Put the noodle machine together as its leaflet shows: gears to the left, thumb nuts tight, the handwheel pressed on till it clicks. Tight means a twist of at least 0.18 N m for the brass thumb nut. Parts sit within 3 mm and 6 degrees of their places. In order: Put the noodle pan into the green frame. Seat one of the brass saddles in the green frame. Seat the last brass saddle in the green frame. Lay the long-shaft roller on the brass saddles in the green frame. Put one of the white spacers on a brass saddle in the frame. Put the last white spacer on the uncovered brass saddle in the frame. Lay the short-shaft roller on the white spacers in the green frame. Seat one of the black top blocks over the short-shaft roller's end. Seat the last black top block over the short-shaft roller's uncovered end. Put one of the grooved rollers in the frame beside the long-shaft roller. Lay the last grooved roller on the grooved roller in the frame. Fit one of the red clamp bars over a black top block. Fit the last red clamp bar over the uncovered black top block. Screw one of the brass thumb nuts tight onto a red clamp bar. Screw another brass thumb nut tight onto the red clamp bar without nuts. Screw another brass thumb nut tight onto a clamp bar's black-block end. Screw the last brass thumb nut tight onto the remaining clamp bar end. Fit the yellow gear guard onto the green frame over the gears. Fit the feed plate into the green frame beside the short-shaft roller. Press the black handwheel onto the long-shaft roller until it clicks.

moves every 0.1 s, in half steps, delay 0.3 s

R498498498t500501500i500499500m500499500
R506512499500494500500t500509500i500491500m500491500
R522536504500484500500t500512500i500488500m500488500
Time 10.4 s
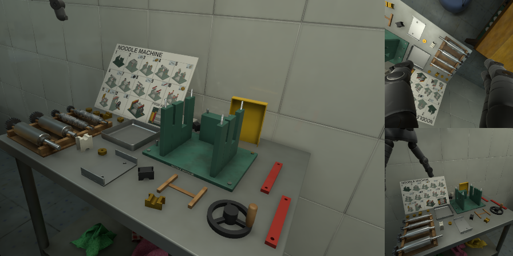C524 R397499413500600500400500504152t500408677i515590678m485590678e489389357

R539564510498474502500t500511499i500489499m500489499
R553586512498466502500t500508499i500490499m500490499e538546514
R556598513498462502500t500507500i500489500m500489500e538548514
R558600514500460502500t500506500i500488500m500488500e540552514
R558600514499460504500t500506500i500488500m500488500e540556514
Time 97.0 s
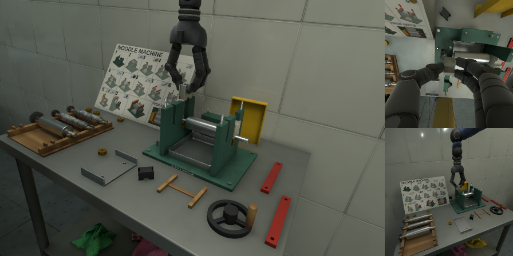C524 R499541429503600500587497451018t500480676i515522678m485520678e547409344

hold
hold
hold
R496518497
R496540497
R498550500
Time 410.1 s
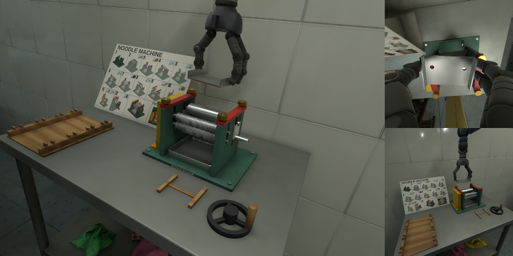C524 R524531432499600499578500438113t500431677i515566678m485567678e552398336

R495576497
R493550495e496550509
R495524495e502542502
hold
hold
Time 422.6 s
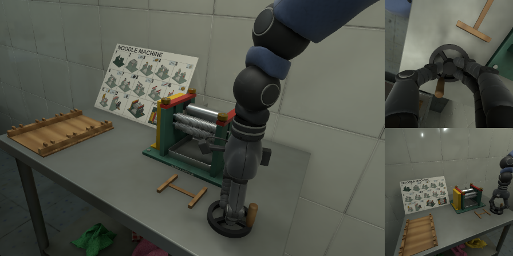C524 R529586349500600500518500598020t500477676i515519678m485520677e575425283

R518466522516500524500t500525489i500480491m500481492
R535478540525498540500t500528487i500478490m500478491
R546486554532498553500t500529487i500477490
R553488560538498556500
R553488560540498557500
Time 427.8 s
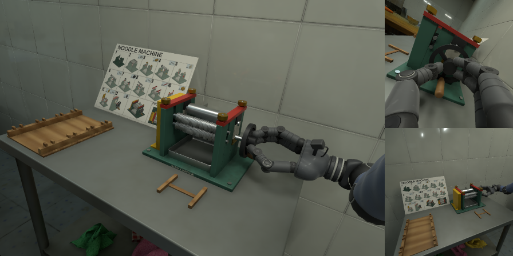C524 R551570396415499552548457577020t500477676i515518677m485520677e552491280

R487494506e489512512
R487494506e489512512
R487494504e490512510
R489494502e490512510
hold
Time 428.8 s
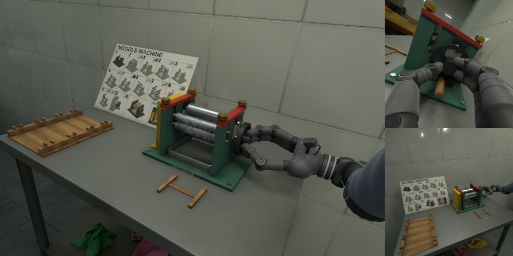C524 R548571398415500552548457577019t500477676i515518677m485520677e553489280

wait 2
R498492500
R500492498
R503494495
R505494493
R505494493
R496494497
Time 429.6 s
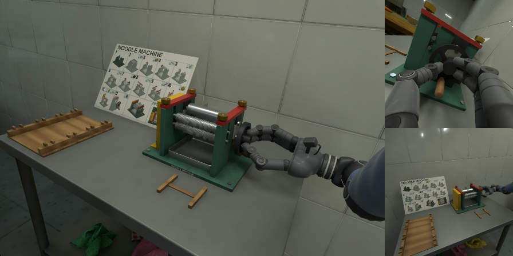C524 R548570398415500552548457577020t500477676i515518677m485520677e553489280

hold
hold
R498494498
hold
hold
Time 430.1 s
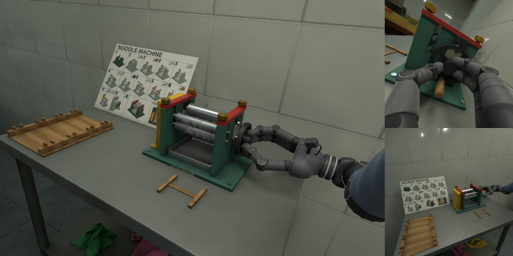C524 R548571398415500552548457577020t500477676i515518677m485520677e553489279

R496494497
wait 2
Rt500528487i500478491m500476489
Rt500523490i500482493m500481492
R498494498t500509497i500493498m500492498
Rt500499500i500501500m500501500
Rt500498500i500502500m500502500
Rt500498500i500503500m500503500
Rt500497500i500504500m500504500
Rt500490500i500512500m500511500
hold
Rt500494500
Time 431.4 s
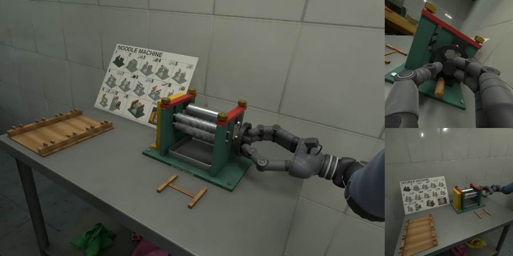C524 R549570397415500552548457577026t500474676i515521678m485523677e553489280

hold
hold
Ri500501500
R496494499t500498501m500500501
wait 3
R517496485
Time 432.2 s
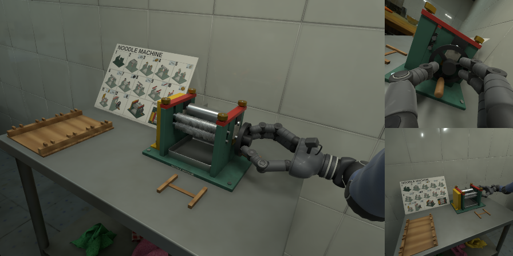C524 R549570398415499552548457577045t500466676i515533678m485534678e553489280

R541494469t500497501
R562486455t500499500
R571474451t500501500
R563450458t500501499
R545432468
R531434480
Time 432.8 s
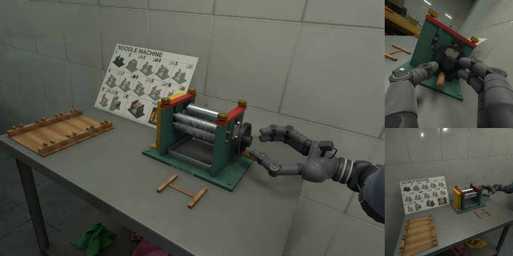C524 R557569392415500552548457577047t500464677i515533678m485534678e553490278

R517454485
R506474491
hold
hold
hold
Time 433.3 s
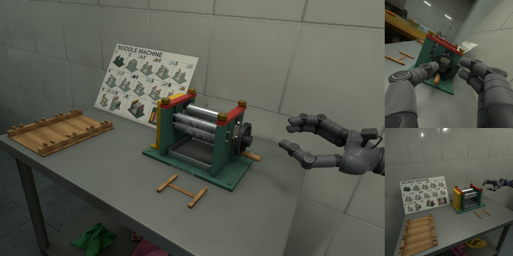C524 R569556385415500552548457577046t500465676i515533678m485534678e559481269

hold
hold
R497496495
hold
hold
R498496498
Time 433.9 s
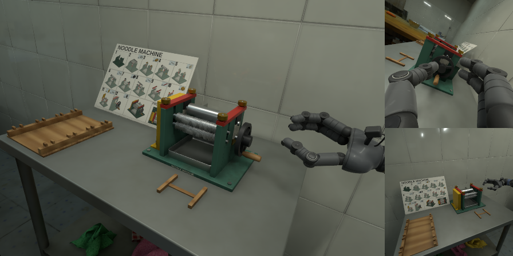C524 R570555385415499552548457577046t500465676i515533678m485534678e560480269

hold
hold
hold
hold
hold
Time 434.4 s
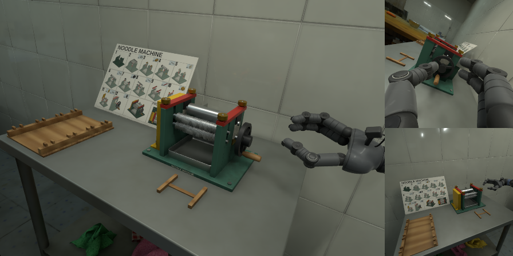C524 R570556384415499552548457577046t500465676i515533678m485534678e560481269

hold
hold
hold
hold
hold
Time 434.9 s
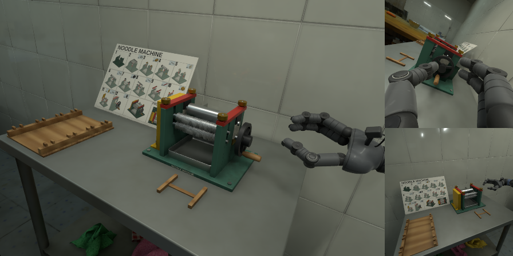C524 R570556384415499552548457577046t500465676i515533678m485534678e560480269

done
